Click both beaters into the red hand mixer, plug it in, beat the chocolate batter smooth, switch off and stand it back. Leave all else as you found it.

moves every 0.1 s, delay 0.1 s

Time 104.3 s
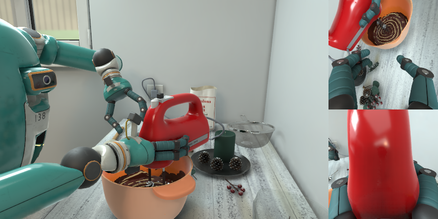C516 R502562396566507574575500433070t500457646i512543647m488545647e410553300 L476562431541573446412546495060t500540646i512462646m488462647e439530536

hold
hold
hold
hold
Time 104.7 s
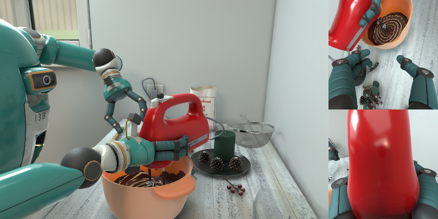C516 R502562396566507574575500433070t500457646i512543647m488545647e410553300 L476562431541573446412546495060t500540646i512462646m488462647e439530536

hold
hold
hold
hold
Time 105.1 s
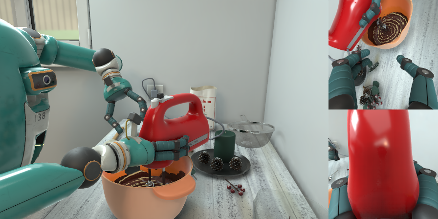C516 R502562396566507574575500433070t500457646i512543647m488545647e410553300 L476562431541573446412546495060t500540646i512462646m488462647e439530536

R501498502
R506498510500500500500
R511498519
R510498524500500501500
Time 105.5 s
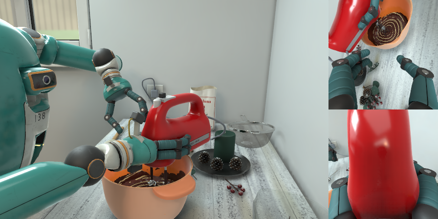C516 R506562402566508574575500434070t500457646i512543647m488545647e413556304 L476562431541573446412546495060t500540646i512462646m488462647e439530536

R505498523
R499498520
R494498518
R490498514
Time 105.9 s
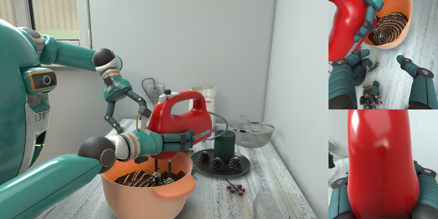C516 R505562410566509574575501433070t500457646i512543647m488545647e416566312 L476562431541573446412546495060t500540646i512462646m488462647e439530536

R487499510
R484499506
R483498502
R482498499500500499500
